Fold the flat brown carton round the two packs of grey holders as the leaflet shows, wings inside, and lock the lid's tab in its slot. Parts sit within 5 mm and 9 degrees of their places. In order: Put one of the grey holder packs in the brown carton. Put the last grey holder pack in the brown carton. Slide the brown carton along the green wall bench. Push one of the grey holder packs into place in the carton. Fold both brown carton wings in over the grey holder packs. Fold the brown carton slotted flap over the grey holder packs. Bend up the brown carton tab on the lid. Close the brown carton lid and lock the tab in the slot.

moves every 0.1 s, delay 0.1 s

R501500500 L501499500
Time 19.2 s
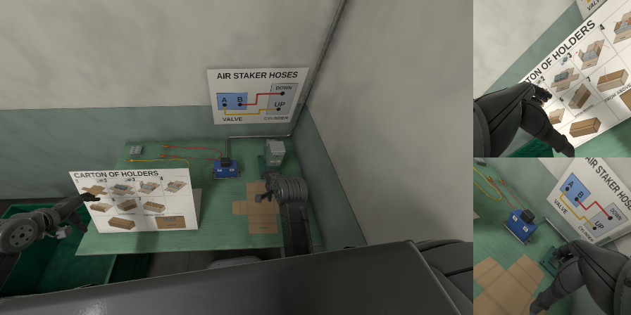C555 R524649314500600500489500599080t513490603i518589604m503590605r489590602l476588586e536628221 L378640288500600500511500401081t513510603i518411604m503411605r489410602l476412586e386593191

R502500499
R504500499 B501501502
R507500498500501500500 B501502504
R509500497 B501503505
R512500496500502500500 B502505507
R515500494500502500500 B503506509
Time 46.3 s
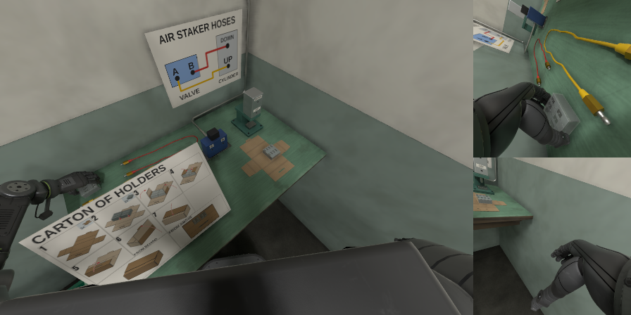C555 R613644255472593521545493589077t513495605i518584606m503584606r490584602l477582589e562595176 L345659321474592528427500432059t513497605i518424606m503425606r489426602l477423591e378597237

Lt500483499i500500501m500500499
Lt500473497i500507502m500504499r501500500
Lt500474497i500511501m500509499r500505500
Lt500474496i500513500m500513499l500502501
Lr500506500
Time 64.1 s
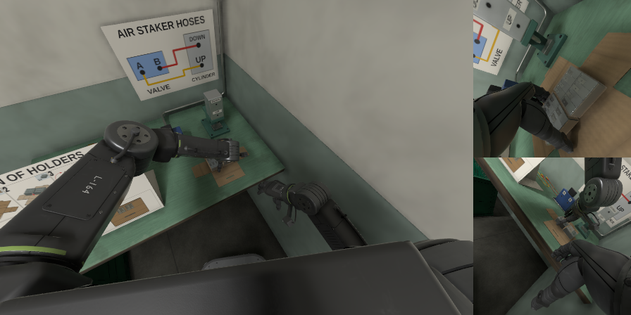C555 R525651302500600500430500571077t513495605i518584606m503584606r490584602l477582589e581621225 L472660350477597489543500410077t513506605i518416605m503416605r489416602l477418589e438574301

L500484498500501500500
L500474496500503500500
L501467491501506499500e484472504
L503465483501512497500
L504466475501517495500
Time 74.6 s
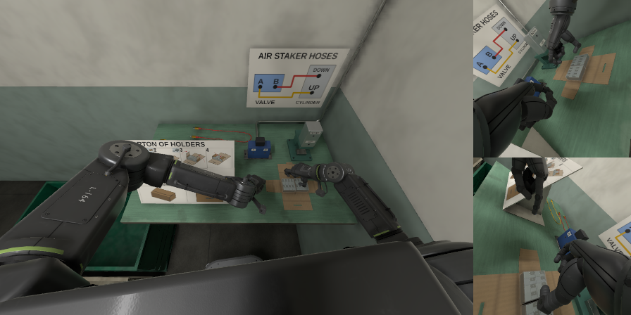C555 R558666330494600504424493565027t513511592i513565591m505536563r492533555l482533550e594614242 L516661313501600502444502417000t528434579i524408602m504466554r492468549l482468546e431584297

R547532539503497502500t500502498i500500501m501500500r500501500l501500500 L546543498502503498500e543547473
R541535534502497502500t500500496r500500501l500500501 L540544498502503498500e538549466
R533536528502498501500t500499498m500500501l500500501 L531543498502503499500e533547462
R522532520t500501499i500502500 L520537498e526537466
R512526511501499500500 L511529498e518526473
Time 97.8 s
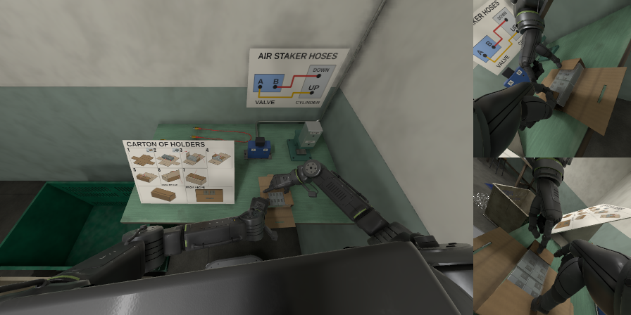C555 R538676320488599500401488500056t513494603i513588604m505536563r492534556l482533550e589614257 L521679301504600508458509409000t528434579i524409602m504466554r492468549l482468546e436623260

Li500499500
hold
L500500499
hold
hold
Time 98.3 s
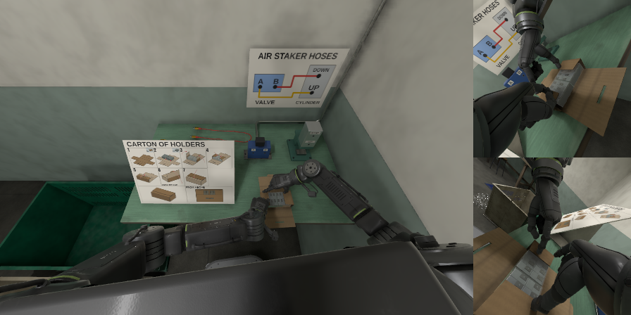C555 R537676320488599500401488500056t513494603i513588604m505536563r492534556l482533550e589614257 L521679301504600508459509409000t528434579i524408602m504466554r492468549l482468546e436623260

hold
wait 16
Rt501500500 Li501499499
hold
hold
hold
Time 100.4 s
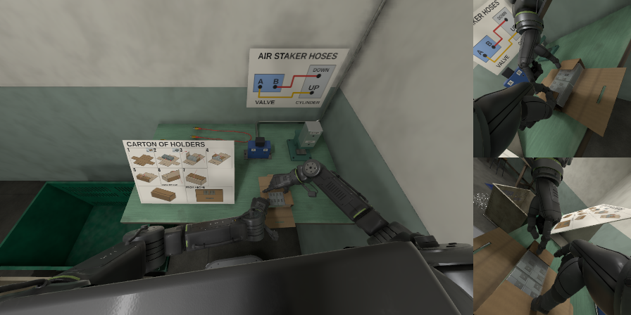C555 R537676320488599500401488500056t513494603i513588604m505536563r492534556l482533550e589614257 L521679301504600508459509409000t528434579i525407601m504466554r492468549l482468546e436623260

Li500501501
hold
Rt501500500
hold
R499501499 L499500499
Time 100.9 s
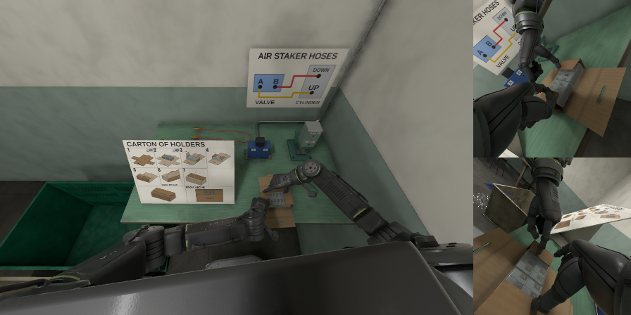C555 R537676320488599500401488500056t514493603i513588604m505536563r492534556l482533550e589614257 L521679301504600508459509409000t528434579i525408602m504466554r492468549l482468546e436623260

R499503499 L499503499
R499506499 L499505498i499500500
R499506499t501500500 L499506498
R499505498t501504502i500498501 L499505499
R499503498500499499500 L500503499
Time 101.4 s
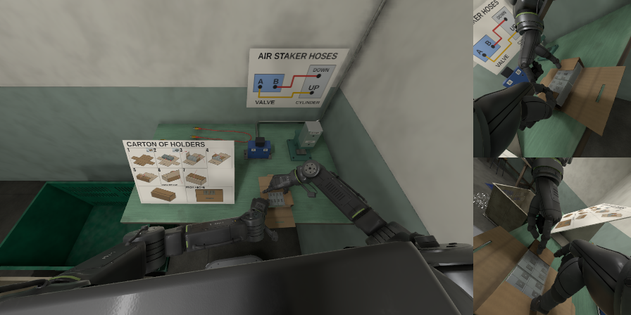C555 R537677320488599500401488500057t514493603i513588604m505536563r492534556l482533550e589615257 L521680300504600508459509409000t528434579i524407602m504466554r492468549l482468546e437623260

R499504498500499498500 L501501500i500501500
R498505499500500496500t501503500
R498505499500500495500 L501500500
Li501502501
hold
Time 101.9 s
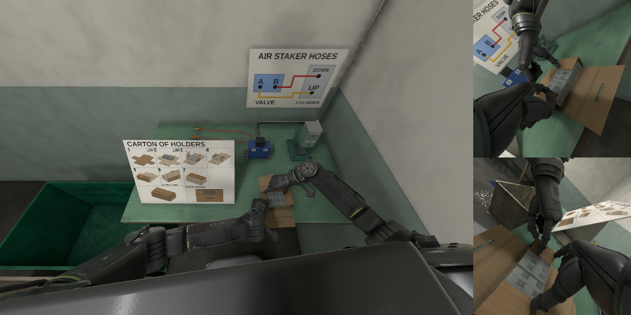C555 R537678321493600500400493499055t514493603i513587605m505536563r492534556l482533550e589615258 L522681301504600509459509409000t528434579i524407602m504466554r492468549l482468546e437623260

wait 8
Li501502500
hold
Li502501500
Li501502501
Li501503501
Li501502501
hold
hold
Li500502501
hold
hold
hold
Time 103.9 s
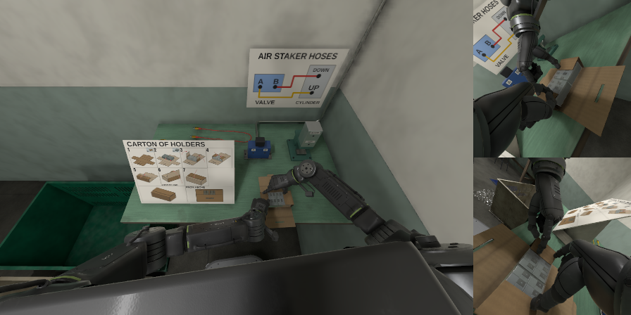C555 R537678321495600500400495499055t514494603i513587605m505536563r492534556l482533550e589615258 L522681301504600509459509409000t528434579i524408602m504466554r492468549l482468546e437623260

hold
hold
Li500501501
Rt500502500
hold
Li500501500
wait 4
Li500502500
hold
hold
hold
L500490491501502501500
L501482480504504501500
L503482461507507502500
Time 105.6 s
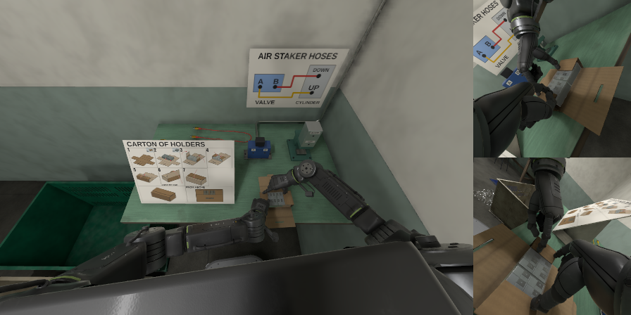C555 R537678321495600500400495499055t514494603i513587605m505536563r492534556l482533550e589615258 L522679299503600509458510410000t528434579i524409602m504466554r492468549l482468546e437623260

L505490446509509502500i500499500e493508479
L507505438511510502500e497509474
L507518440511510501500e501509473
L505531454510509501500e504508477
L502536470508507501500e506506483
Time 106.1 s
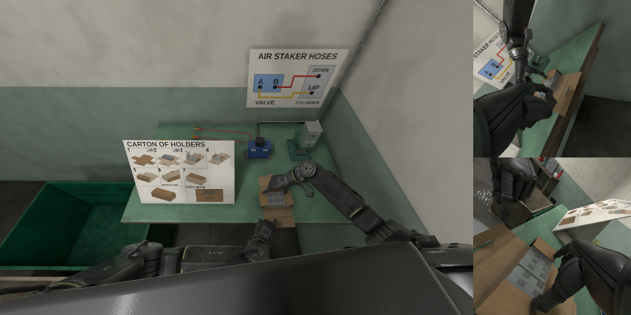C555 R537678321495600500400495499055t514494603i512587604m505536563r492534556l482533550e589615259 L524680279503597523446521418000t528434579i524408602m504466554r492468549l482468546e435627252

L500528485505505500500
Ri500499500
hold
hold
Ri501499501
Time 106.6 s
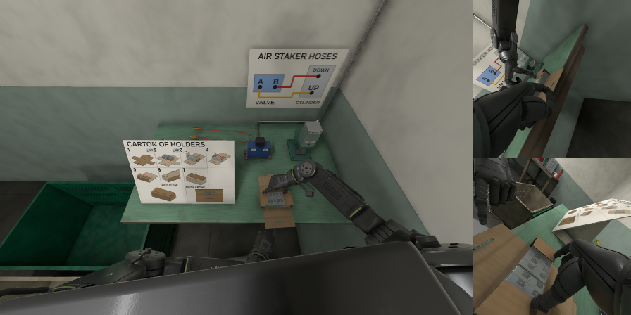C555 R537678321495600500400495499055t514494603i512587604m505536563r492534556l482533550e589615259 L524688274504596528442525422000t528434579i524408602m504466554r492468549l482468546e436628247

hold
Ri501498501
hold
hold
Ri500498500
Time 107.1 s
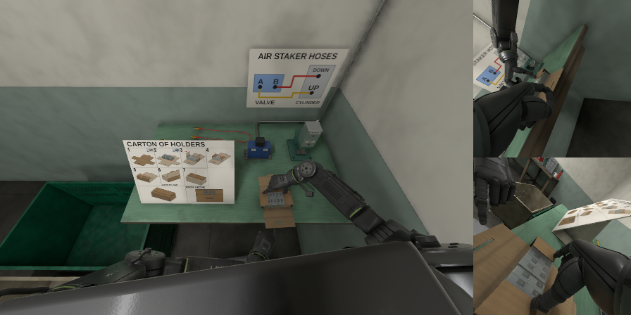C555 R537678321495600500400495499055t514494603i513586605m505536563r492534556l482533550e589615259 L524688274504596528442525422000t528434579i524408602m504466554r492468549l482468546e436628247

hold
L500503500
L500511500
L499515502
L499512504
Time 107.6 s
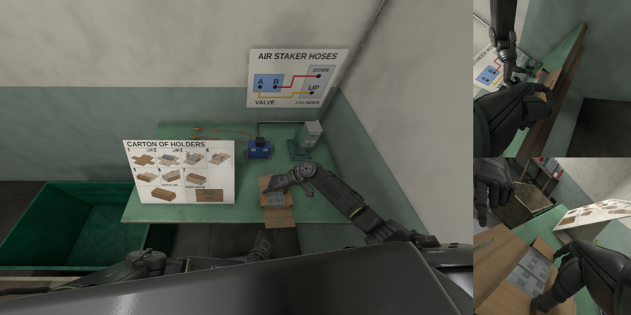C555 R537678321495600500400495499054t514494603i513585605m505536563r492534556l482533550e589615259 L524690274504596528442525422000t528434579i524408602m504466554r492468549l482468546e437628247

Ri500498500 L499504505
Ri500497501 L499496504
Ri500496501 L499491503
Ri500495501 L499487503
Ri500494501 L499485504
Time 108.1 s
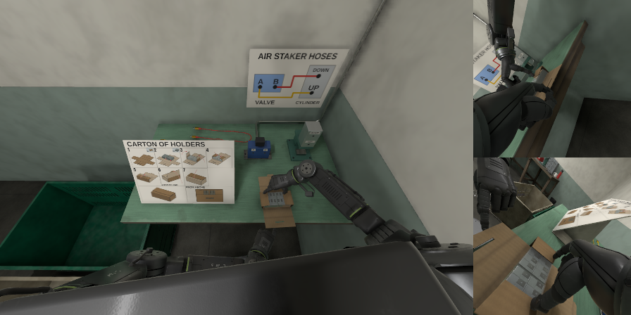C555 R537678321495600500400495499053t514494603i513583605m505536563r492534556l482533550e589615259 L524690276504596528442525423000t528434579i525409602m504466554r492468549l482468546e437628248

Ri500495501 L499483506i499498500
Ri500495501 L499481508
Ri500496501 L499480511e495496511
Ri501496501 L499479515501499500500i498497499
L498478519503499500500i498494497
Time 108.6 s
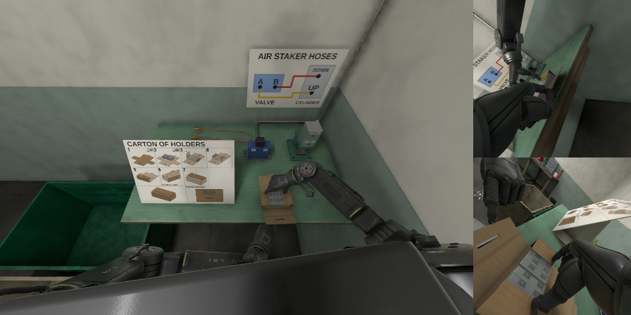C555 R537678321495600500400495499050t513494603i513577606m505536563r492534556l482533550e589615259 L524683279504596528442525423000t528434579i525412604m504466554r492468549l482468546e435627250

Rt502501500 L498478523i498494497
Rt504501500i500499500 L498478526503500500500i499495498
R499502498 L498480529501500500500
Rt505501501i499500500 L498484531498500500500i500497499e497491521
L498488530496500500500i500498499e498490522
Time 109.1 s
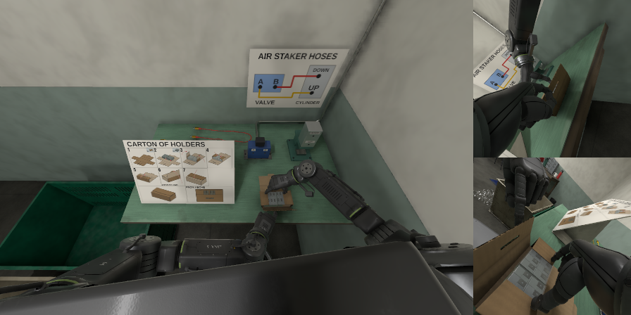C555 R537678321495600500400495499049t514494603i513575607m505536563r492534556l482533550e589615258 L524675289504595530442527423000t528434579i523407602m504466554r492468549l482468546e433625255

Rt504501501i500501500 L498493526495500500500
Rt502502500 L498498522494500500500
L498502517494500499500i500499500
Ri500501500 L498504513494500499500
Rt503502500 L499506509494500499500i501500500
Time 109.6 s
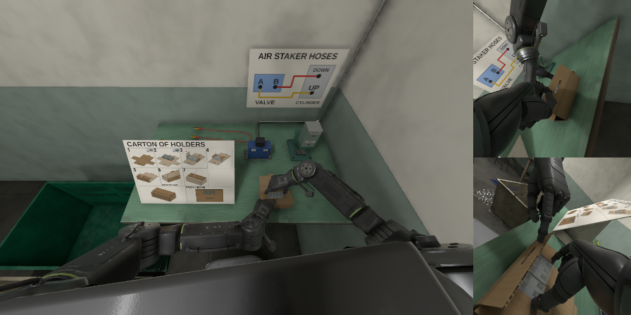C555 R537678321495600500400495499050t514494603i513577607m505536563r492534556l482533550e589615258 L523673299504597523442521422000t528434579i524406601m504466554r492468549l482468546e433622263

Rt503501500 L499506506495499500500
Li500501500
Rt503501501i500501500 Li499502501
hold
Rt503501500
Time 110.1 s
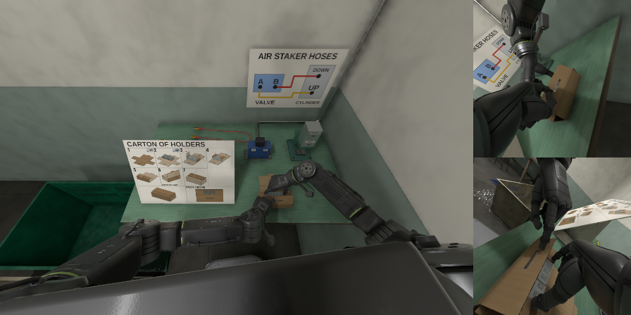C555 R537678321495600500400495499051t514495604i513579606m505536563r492534556l482533550e589615258 L523675301505598518442518420000t528434579i525405601m504466554r492468549l482468546e434621264

Rt502501500 Li498503501
Ri500500499 Li498504501
Ri500501499
Li498503501
Li498503501
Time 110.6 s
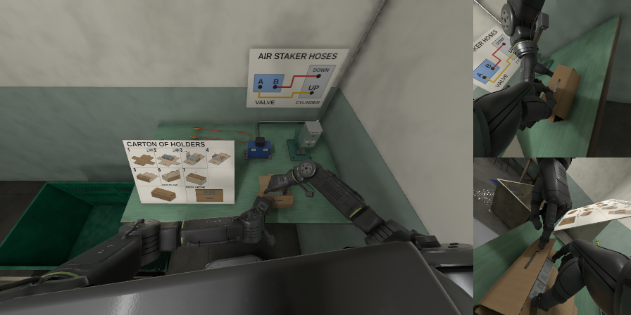C555 R537678321495600500400495499051t514495604i513580605m505536563r492534556l482533550e589615258 L523675301505598518442517420000t528434579i524408602m504466554r492468549l482468546e434621264

Ri501499501
Ri501498501
Ri501497501 Li499502501
hold
Ri500498500
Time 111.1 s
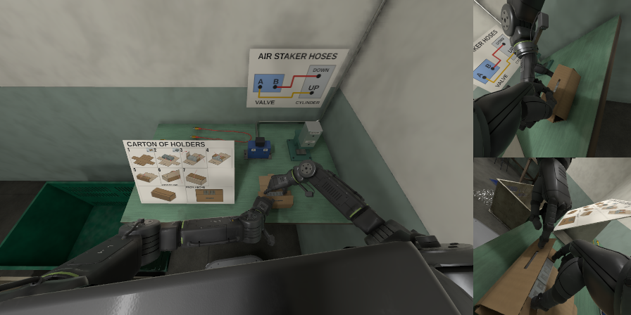C555 R537678321495600500400495499050t514495604i513579606m505536563r492534556l482533550e589615258 L523675301505598518442517420000t528434579i524409602m504466554r492468549l482468546e434621264

Li499501501
hold
Li499500500
Ri500499500 Li499500500
hold
Ri500498501 Li499499500
Ri499498501
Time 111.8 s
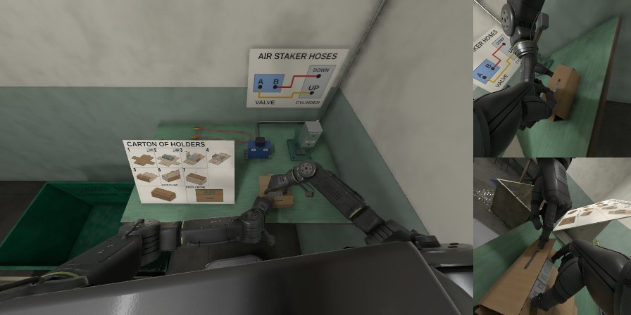C555 R537678321495600500400495499050t514495604i513578606m505536563r492534556l482533550e589615258 L523675301505598518442517420000t528434579i524409603m504466554r492468549l482468546e434621264

hold
hold
Li499499499
Ri500501499 Li499498499
Ri500502499
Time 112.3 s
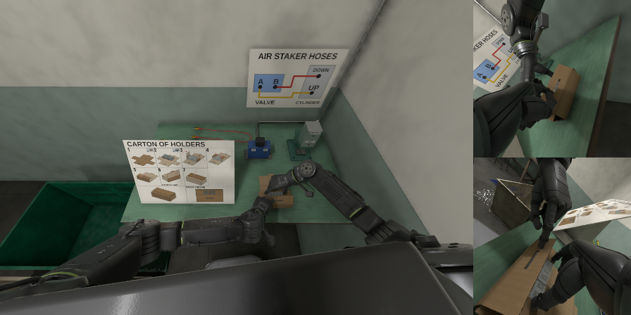C555 R537678321495600500400495499049t514495604i513577607m505536563r492534556l482533550e589615258 L523675301505598518442517420000t528434579i524409602m504466554r492468549l482468546e434621264

Ri500503499
hold
hold
Ri501500500
Ri501499501
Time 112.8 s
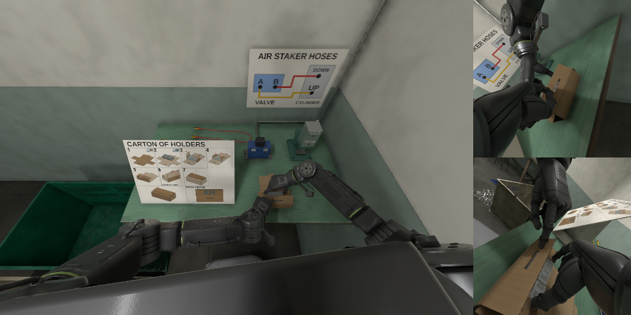C555 R537678321495600500400495499051t514495604i513580606m505536563r492534556l482533550e589615259 L523675301505598518442517420000t528434579i524408602m504466554r492468549l482468546e434621264

Ri500498501
Li500498499
Ri500498500
Ri500499500
Ri500501500 Li499497499
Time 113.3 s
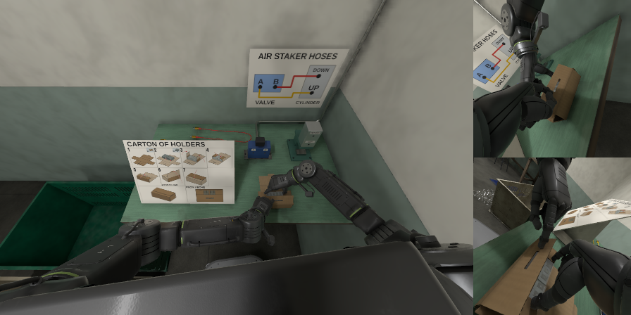C555 R537678321495600500400495499050t514495604i513578606m505536563r492534556l482533550e589615258 L523675301504598518442517420000t528434579i524408602m504466554r492468549l482468546e434621264

hold
hold
Ri500500499
Ri500501499 Li500497499
Ri500502499
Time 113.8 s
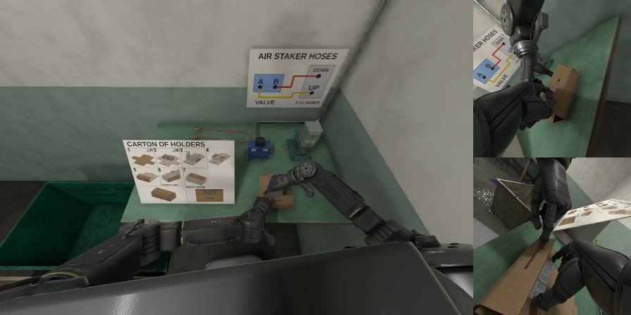C555 R537678321495600500400495499051t514495604i513580606m505536563r492534556l482533550e589615258 L523675301504598518442517420000t528434579i524408602m504466554r492468549l482468546e434621264

hold
Ri501500500
Ri500498501
hold
Ri500497501
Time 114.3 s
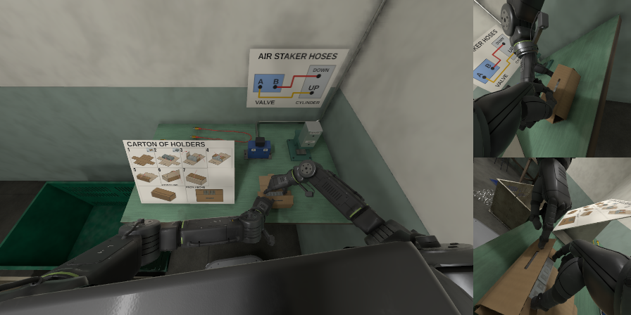C555 R537678321495600500400495499051t514495604i513581606m505536563r492534556l482533550e589615258 L523675301504598518442517420000t528434579i524408602m504466554r492468549l482468546e434621264

hold
hold
hold
hold
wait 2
Ri500500499 Li499498498
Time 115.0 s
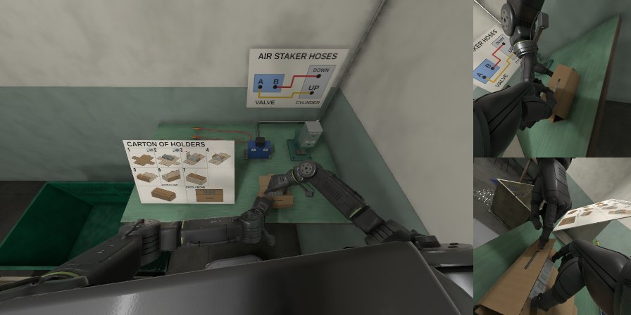C555 R537678321495600500400495499050t514495604i513579606m505536563r492534556l482533550e589615258 L523675301504598518442517420000t528434579i524408602m504466554r492468549l482468546e434621264

hold
Ri500501500
L499501500499501500500i499496499
Ri500499501 L498505499496502500500
Ri500498500 L497507498493503500500
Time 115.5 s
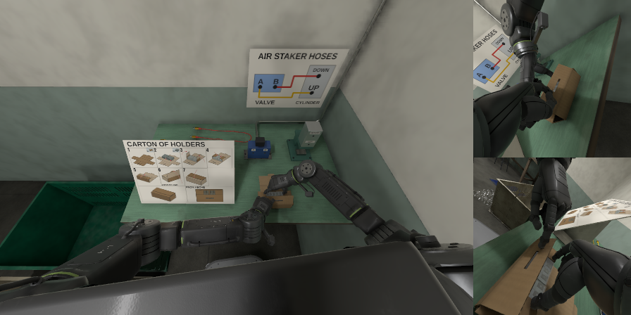C555 R537678321495600500400495499051t514495604i513581606m505536563r492534556l482533550e589615258 L523675301505598518442517420000t528434579i524407601m504466554r492468549l482468546e434621264

L498508497491502500500i500499500
L499507497492501500500i501500500
R500500498 L499508497494500500500i500504502
R500498498 L499508499i500506503
R500496498 L499509500i501508503
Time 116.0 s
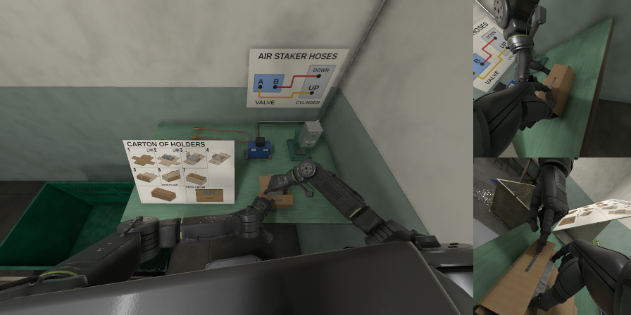C555 R537678321495600500400495499050t514495604i513579606m505536563r492534556l482533550e589615258 L523677300505599509440510421000t528434579i523401599m504466554r492468549l482468546e433620266

R499495499i500498501 L499507501i501507503
R499495499
R499497499 Li500509504
Ri500502500 Li500508503
Ri500507499 Li500508503
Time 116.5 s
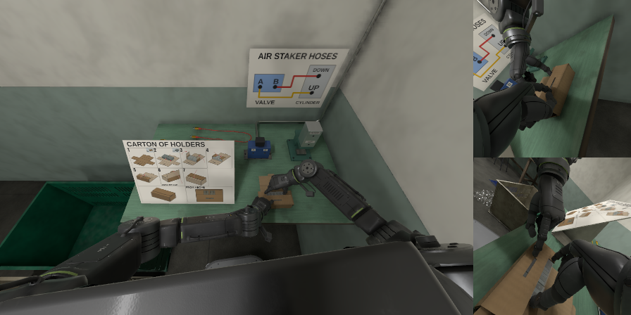C555 R537677320494600500400494499049t516495604i513578607m505536563r492534556l482533550e589614258 L523679300506600508440510420000t528434579i525403600m504466554r492468549l482468546e433620265

Ri500508498 L499503498i500509503
Li500510503
hold
Li499509503
Li498509503
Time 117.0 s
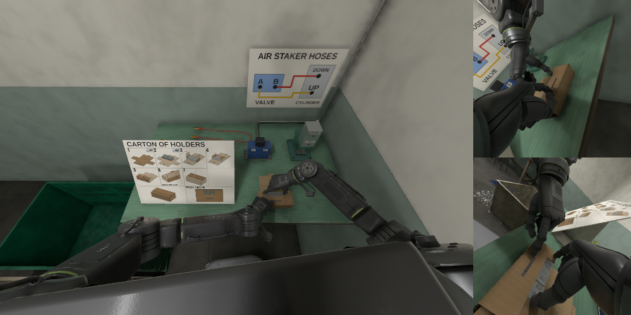C555 R537677320494600500400494499053t516495604i513586605m505536563r492534556l482533550e589614258 L523679300506600508440510421000t528434579i526406601m504466554r492468549l482468546e433620265

hold
Rt500501500i500499500
R499496499499501497500t501498499i500503499 Li497509504
R498493499498502494500 Li497510504
R488491499497501489500t499497500
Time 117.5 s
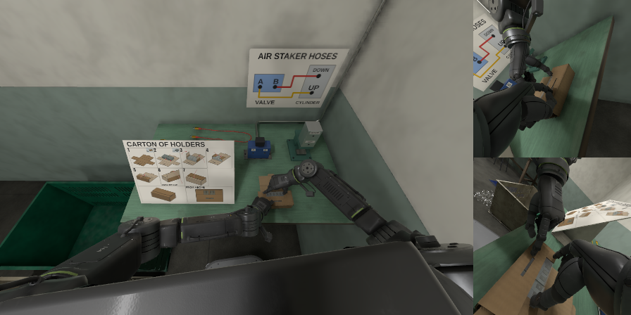C555 R537677320495600500400495499052t516495603i513585605m505536563r492534556l482533550e589614258 L523679300506600508440510421000t528434579i525406601m504466554r492468549l482468546e433620265

R476492499496500484500t496496500e491499520 Li498510503
R470498499495500482500e486498529 Li498510503
R471504499495500481500t498498500e483497532 Li498511503
R481507499496499484500t499499500e486496527
R492508499498499488500e492496519
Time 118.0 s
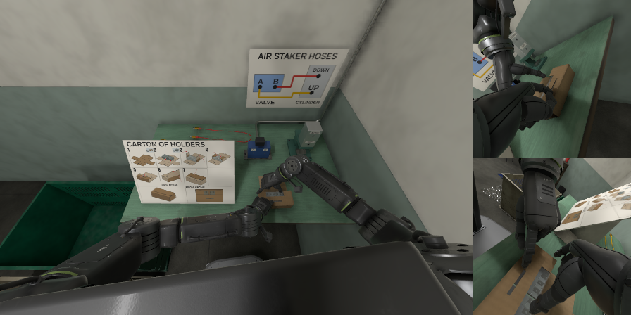C555 R530675320515599493401515500060t513490603i513589604m505536563r492534556l482533550e586613266 L523679300506599508440510421000t528434579i525407602m504466554r492468549l482468546e433620265

R503506500e499495510
R510503500
R513500500 Li497511504
R514499500
R512498500
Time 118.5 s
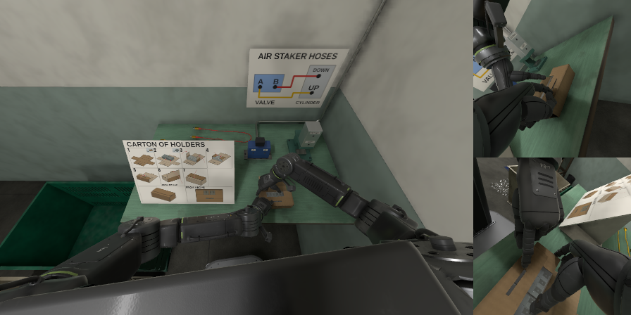C555 R531678320526596491403526499061t513490603i513590603m505536563r492534556l482533550e585611270 L523679300506599508440510421000t528434579i525407602m504466554r492468549l482468546e433620265

R509499500 Li497510503
R505499499i500498501 Li497511503
Li497510503
Li497509503
Li497509502
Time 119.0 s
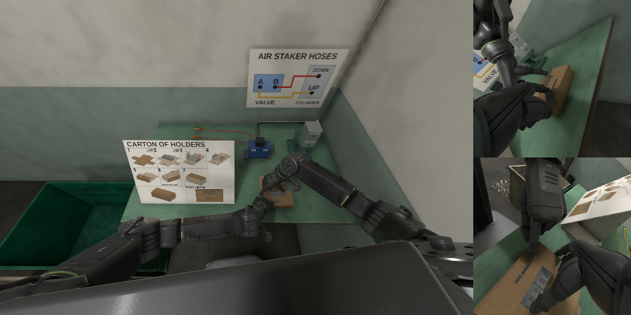C555 R534677320525596492403525499061t513490603i513590603m505536563r492534556l482533550e588610270 L523679300506599508440510421000t528434579i524408602m504466554r492468549l482468546e433620265

Ri500498501
hold
Li497510503
hold
R500500500
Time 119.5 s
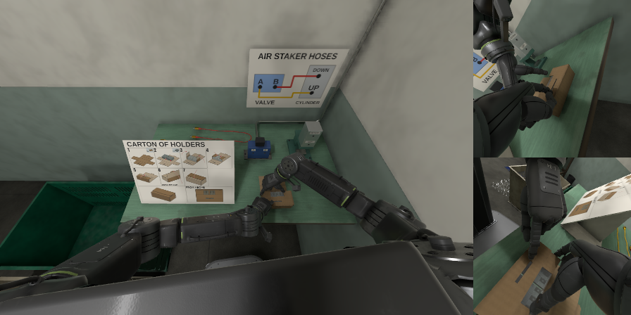C555 R534677320526596491403525499061t513490603i513589604m505536563r492534556l482533550e588610269 L523679300506599508440510421000t528434579i524407602m504466554r492468549l482468546e433620265

R501500500
R502500500
R502499499
Ri500498501
hold
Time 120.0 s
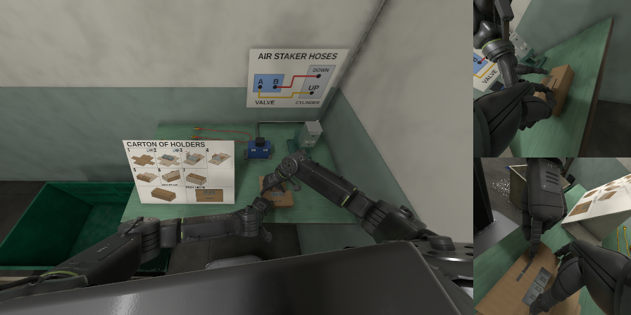C555 R535677320526596491403525499061t513490603i513589604m505536563r492534556l482533550e588610269 L523679300506599508440510421000t528434579i524407602m504466554r492468549l482468546e433620265

R498499499 Li498511503
R494498499500501501500
R492496499500502503500
R494493499501502506500i501500500
R498492499502501509500i500501499
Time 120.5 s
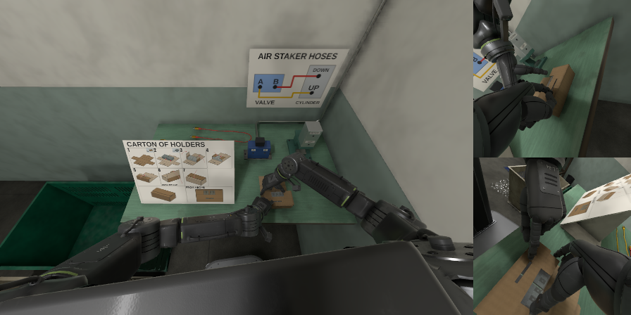C555 R534677320524597491403524499060t513490603i513587604m505536563r492534556l482533550e588610269 L523679300506599508440510421000t528434579i524408602m504466554r492468549l482468546e433620265

R502492499503501511500
R506493499503501512500
R512495498503501513500i500501500 Li497510504
R519497499503501514500
R523499499504501514500
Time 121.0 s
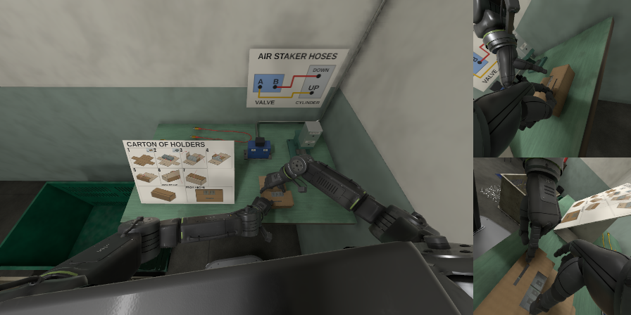C555 R535674320510599494400510502060t513490603i513589603m505536563r492534556l482533550e592609265 L523679300506599508440510421000t528434579i524408602m504466554r492468549l482468546e433620265

R527501500504501514500 Li497511503
R530502500503500515500
R531504500503500516500 Li498511503
R524508500502500515500 Li498510503
R514511500501500512500 Li498509502
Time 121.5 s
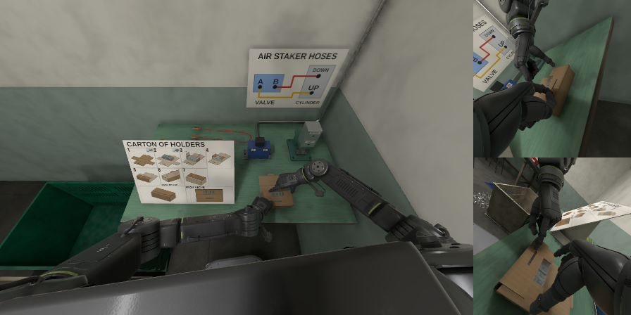C555 R545674320488599499401488502060t513490603i513589604m505536563r492534556l482533550e597607258 L523679300507599508440510421000t528434579i524408603m504466554r492468549l482468546e433620265

R502510499501500507500
R494506499
R490502499
R489500499
R491499499500500500500
